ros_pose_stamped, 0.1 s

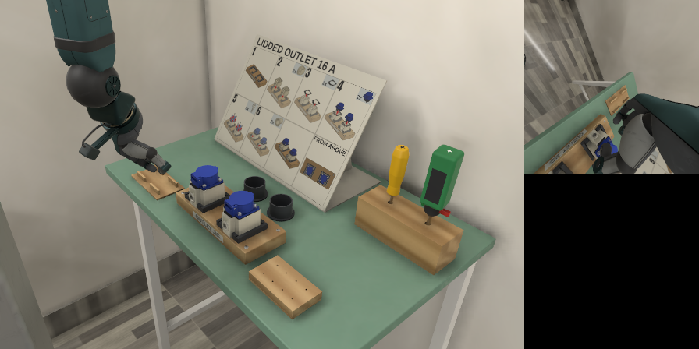R 320 -335 136, -25 -60 -76, 90 16 -41, 25, tips 17 19 106, 16 75 108, 7 43 74. Base. Camera -430 -175 608, 76 -37 -54, -44 -90 1
pose: {position: {x: 0.3202, y: -0.3354, z: 0.1357}, orientation: {x: 0.557, y: 0.755, z: -0.335, w: 0.084}}
gripper: {position: 0.0254}
thumb: {thumb_x: 0.0166, thumb_y: 0.0186, thumb_z: 0.1063}
index: {index_x: 0.0163, index_y: 0.0747, index_z: 0.1079}
middle: {middle_x: 0.0065, middle_y: 0.0432, middle_z: 0.0742}
base: {forward: 0.0000, left: 0.0000, turn_left: 0.000}

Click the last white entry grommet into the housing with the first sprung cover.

pose: {position: {x: 0.3123, y: -0.3481, z: 0.1385}, orientation: {x: 0.577, y: 0.742, z: -0.333, w: 0.075}}
gripper: {position: 0.0325}
thumb: {thumb_x: 0.0156, thumb_y: 0.0116, thumb_z: 0.1133}
index: {index_x: 0.0153, index_y: 0.0857, index_z: 0.1179}
middle: {middle_x: 0.0064, middle_y: 0.0431, middle_z: 0.0736}
